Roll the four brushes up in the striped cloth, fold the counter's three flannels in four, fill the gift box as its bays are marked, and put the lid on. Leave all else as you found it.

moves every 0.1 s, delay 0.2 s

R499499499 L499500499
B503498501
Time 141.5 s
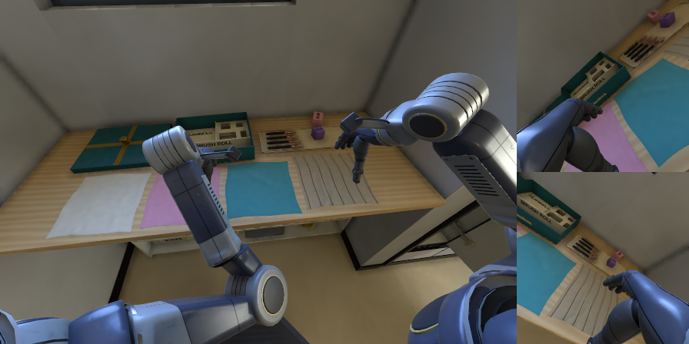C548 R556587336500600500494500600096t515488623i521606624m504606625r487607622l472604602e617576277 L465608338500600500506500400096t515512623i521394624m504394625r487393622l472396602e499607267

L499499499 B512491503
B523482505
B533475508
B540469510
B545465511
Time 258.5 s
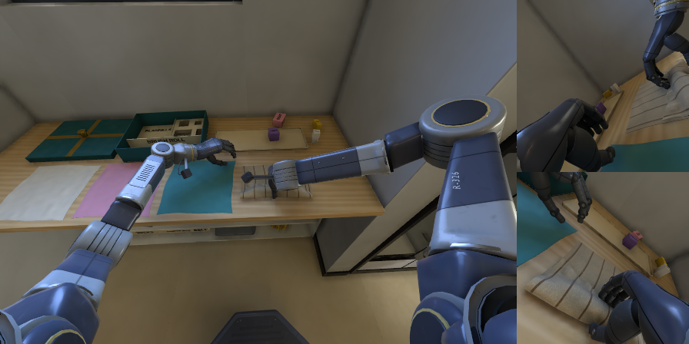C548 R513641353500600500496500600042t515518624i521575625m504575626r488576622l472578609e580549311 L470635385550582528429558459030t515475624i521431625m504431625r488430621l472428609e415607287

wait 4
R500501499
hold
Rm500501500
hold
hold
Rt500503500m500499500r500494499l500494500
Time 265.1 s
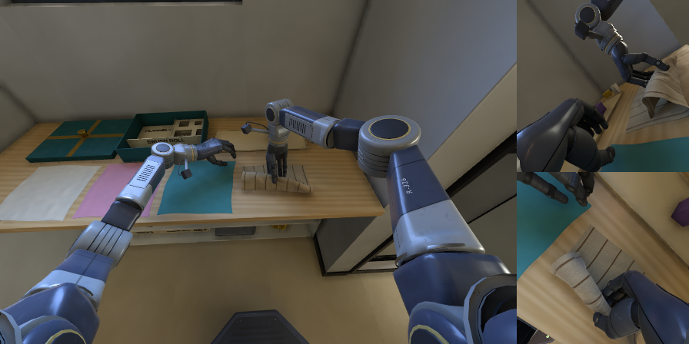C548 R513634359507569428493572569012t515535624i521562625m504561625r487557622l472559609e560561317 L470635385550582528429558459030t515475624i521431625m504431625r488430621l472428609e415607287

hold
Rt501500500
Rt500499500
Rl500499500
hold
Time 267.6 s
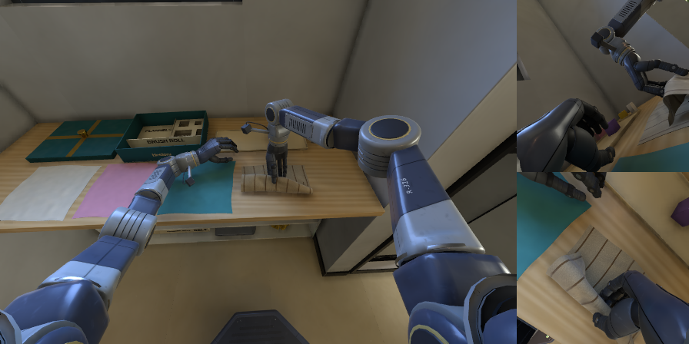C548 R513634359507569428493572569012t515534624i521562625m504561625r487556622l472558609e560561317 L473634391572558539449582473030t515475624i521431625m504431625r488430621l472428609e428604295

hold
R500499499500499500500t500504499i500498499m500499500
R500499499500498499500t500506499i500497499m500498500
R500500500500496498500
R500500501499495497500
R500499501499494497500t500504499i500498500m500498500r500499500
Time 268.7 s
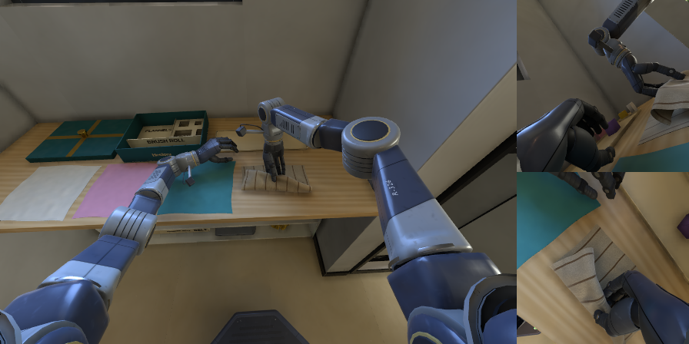C548 R513634361523567430488574566004t516539623i521558625m504558625r487555622l472557609e550563318 L473635391572558539449582473030t515475624i521431625m504431625r488430621l472428609e428604295

R501503500500498499500i500501500
R501504500t500498500r500499500
R501505500
R500505500t500499501m500501501
R500504500t500501500i500499500
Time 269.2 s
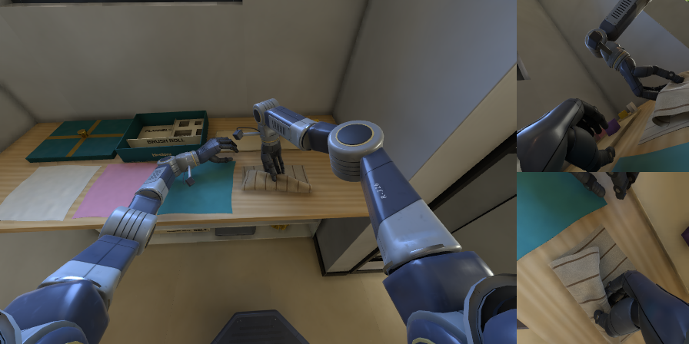C548 R513637362529566431487574566005t516538623i521559625m504557625r487554622l472556609e546565317 L474635391572558539449582473030t515475624i521431625m504431625r488430621l472428609e428604295

R501503499t500502500m500499500
R501502499t500501500m500499500
R501502499
R501501499r500499500l500499500
hold
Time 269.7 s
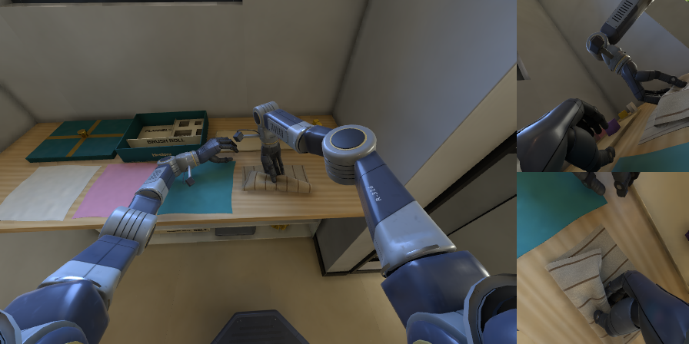C548 R513639363529566431487574566004t516538624i521558625m504557625r487554622l472556609e544567317 L474635391572558539449582473030t515475624i521431625m504431625r488430621l472428609e428604295

hold
Rt500499500
Ri500501500
hold
hold
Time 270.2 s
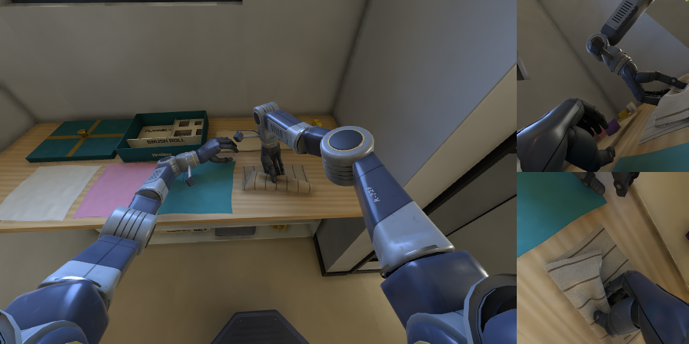C548 R513639363529566431487574566005t516538624i521558625m504557625r487553622l472555609e544567317 L474635391572558539449582473030t515475624i521431625m504431625r488430621l472428609e428604295

R501499497
hold
hold
hold
R501499498501500501500l500501500
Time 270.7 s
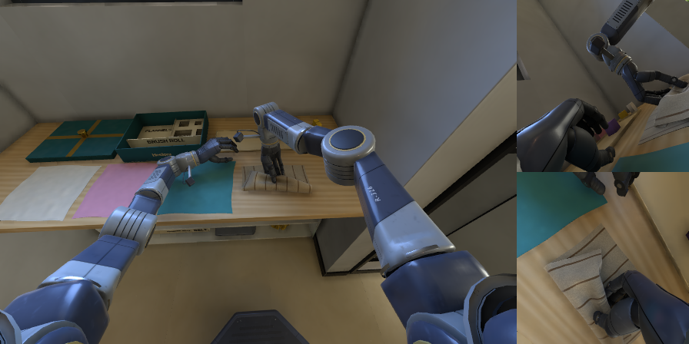C548 R513639363529566431487574566006t515537624i521559625m504557625r487553622l472555609e544567317 L474635391572558539449582473030t515475624i521431625m504431625r488430621l472428609e428604295

R501498498502501501500t500498501i500501501m500502500r500504500l500504500
R501498498503502501500t500496501i500502501m500503500r500507500l500507500e509494500
R501498498504502502500t500494500i500503500m500505500r500508499l500508500
R501498498504503503500i500503500m500504500r500508500l500507500
R500498498505503503500i500502500r500504500
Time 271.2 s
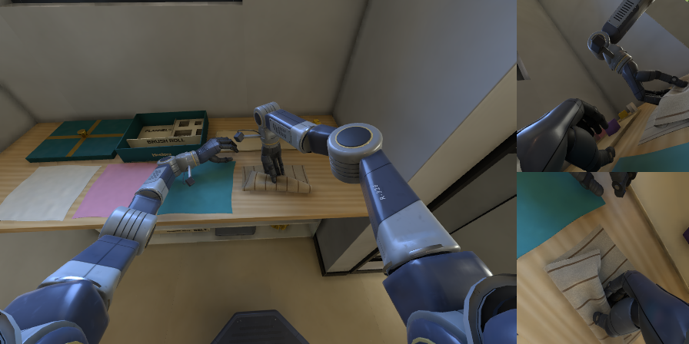C548 R513639363526569433487572569010t515534625i521560626m504560625r487558622l472560609e549564317 L474634391572558539449582473030t515475624i521431625m504431625r488430621l472428609e428604295

R500498498505503502500t500496500i500503500m500504500r500505500l500504500
R500498498505503502500i500504500r500504500l500504500
R500498498505503503500t500496500i500504500m500504500r500504500l500504500
R500498498505503503500t500496500i500504500m500503500r500503500l500504500
R500498498505503502500t500496500i500504500m500504500r500504500l500504500
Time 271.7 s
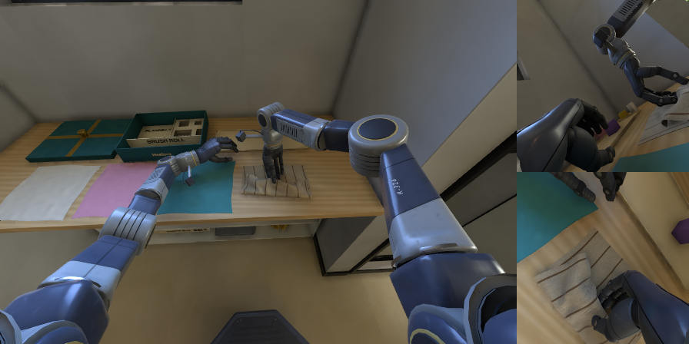C548 R513638362519576438487564575022t515529624i521565625m504565625r487566621l472568609e558560317 L474634391572558539449582473030t515475624i521431625m504431625r488430621l472428609e428604295

R500498498505503502500t500497500e509492498
R500499498506502502500t500496500i500504500m500504500r500504500l501504500
R500499498506502502500t500496500i500503500m500504500r500503500
R500499497505502502500t500495500i500504500m500504500r500504500l500504500
R500498498505502502500i500503500m500503500r500503500l500503500
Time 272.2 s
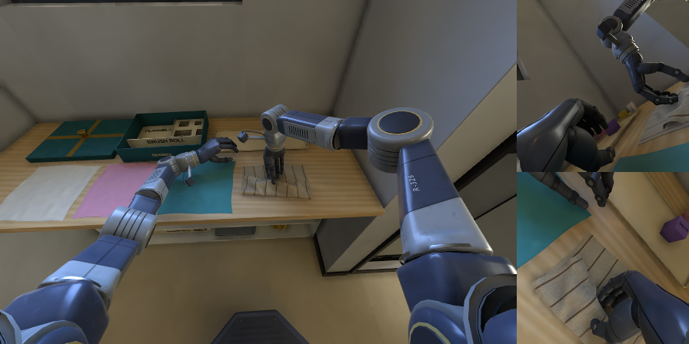C548 R512638362513583446489556582032t515523624i521571625m504571625r487571621l472573609e565556316 L473635391572558539449582473030t515475624i521431625m504431625r488430621l472428609e428604295

R500498498506502502500t500496500i500504500m500504500r500504500l500504500
R500499497506502502500t500497500i500503500r500503500l500504500
R500499497506502502500t500495500i500504500m500504500r500504500l500505500
R500499497505502502500i500503500l500503500
R500499498505502502500t500496500i500504500m500504500r500504500l500504500
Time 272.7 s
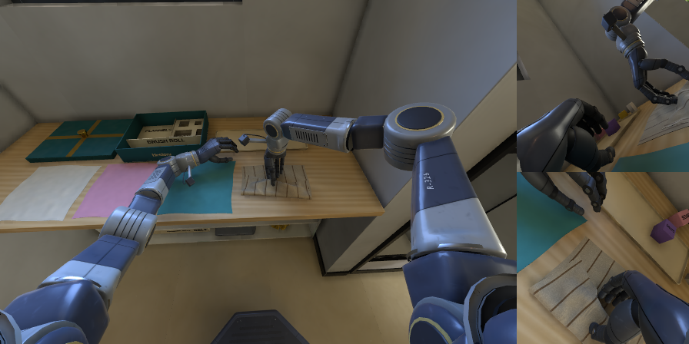C548 R512638362508588454490547588043t515518624i521576626m504576625r487576622l473578609e569554315 L474635391572558539449582473030t515475624i521431625m504431625r488430621l472428609e428604295

R499499498505502502500t500497500i500503500r500503500
R499499498503502501500t500497500i500503500m500503500r500503500l500503500
R500499498502501500500l500501500
hold
R501499499501500501500
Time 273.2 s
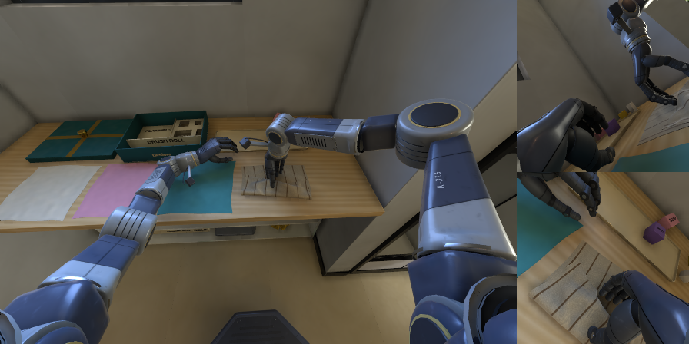C548 R511638362503592462492539592053t515513624i521581625m504581625r487581622l472584609e573552314 L473635391572558539449582473030t515475624i521431625m504431625r488430621l472428609e428604295

hold
R500499499
hold
hold
hold
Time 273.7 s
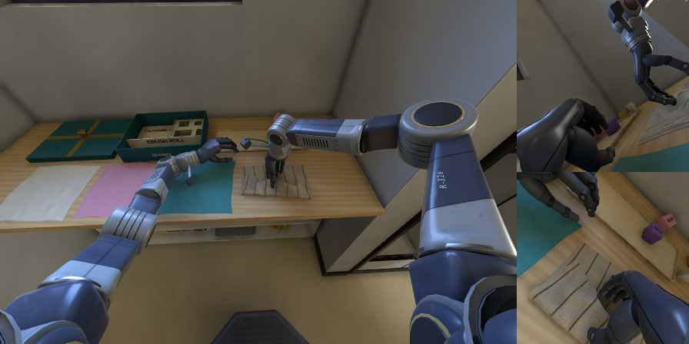C548 R511638362503593463492537592055t515512624i521582625m504582625r487582622l472584609e573551314 L473635391572558539449582473030t515475624i521431625m504431625r488430621l472428609e428604295

R499500500
hold
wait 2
R501499497
R501499496
R501499495
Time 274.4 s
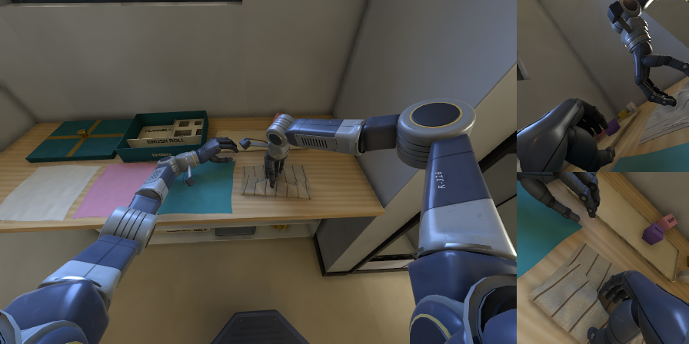C548 R511638362503593463492537592055t515512624i521582625m504582625r487582622l472584609e573552314 L473635391572558539449582473030t515475624i521431625m504431625r488430621l472428609e428604295

R500499494
R500499493e498496500
R501500492
R501500491
R501499492
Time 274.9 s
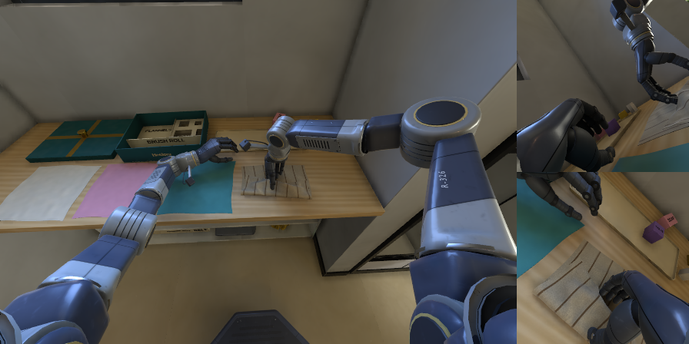C548 R511638359503593463492537592055t515512624i521582625m504582625r487582622l472584609e574549313 L474634391572558539449582473030t515475624i521431625m504431625r488430621l472428609e428604295

R501499493
R500499494
R500499494
R500499495
hold
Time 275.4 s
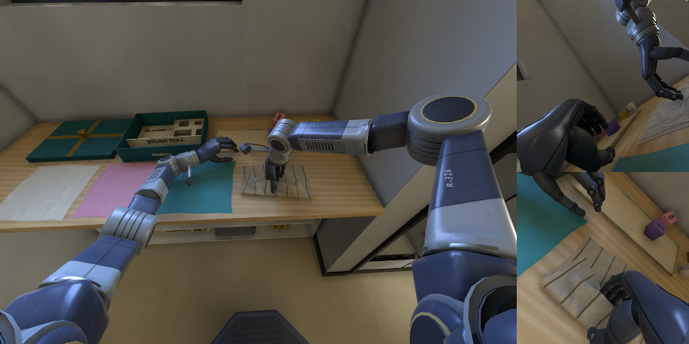C548 R511638355503593463492537592055t515512624i521582625m504582625r487582622l472584609e575548313 L473634391572558539449582473030t515475624i521431625m504431625r488430621l472428609e428604295

hold
hold
R500500499
hold
hold
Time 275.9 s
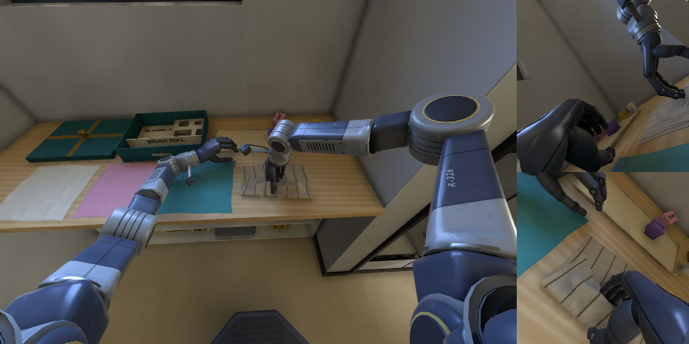C548 R511638355503593463492537592055t515512624i521582625m504582625r487582622l472584609e576548313 L473634391572558539449582473030t515475624i521431625m504431625r488430621l472428609e428604295

R500499497
R501499496
R501499494
R501500493
R501500493
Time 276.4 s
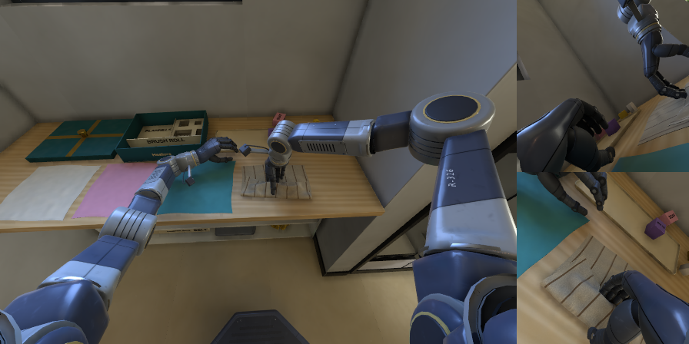C548 R511638354503593463492537592055t515512624i521582625m504582625r487582622l472584609e576548313 L473634391572558539449582473030t515475624i521431625m504431625r488430621l472428609e428604295

R501500492
R500500491
R500500491
R501499492
R501499493
